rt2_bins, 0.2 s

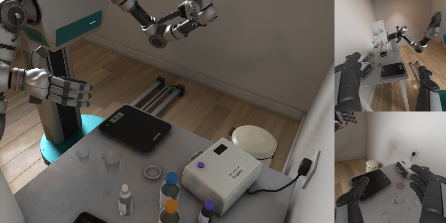R 470 -343 1004, 68 67 -29, 73 -61 32, 97, tips 0 -60 145, 23 54 146, 0 54 146, -23 54 146. L 479 165 1041, 3 -100 -7, -95 -1 -31, 126, tips 0 76 145, 23 -74 147, 0 -74 147, -23 -74 147. Camera 985 -806 1495, -36 68 -64, 86 51 6

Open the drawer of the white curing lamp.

0 153 145 112 101 132 123 93 128 132 128 128 121 128 128 121 128 128 121 128 128 128 128 128 128 128 0 128 128 128 128 128 128 128 128 128 128 128 128
